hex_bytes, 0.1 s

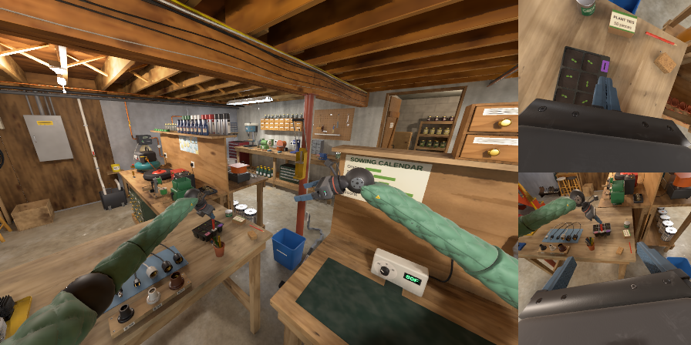R 177 274 657, -76 40 51, 51 -11 85, 110. L -279 543 917, 29 84 47, 85 0 -53, 0. Camera 680, 0 28 96, 100 0 0

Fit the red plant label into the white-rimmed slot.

8008008008008008000008087FF800800800800DAB
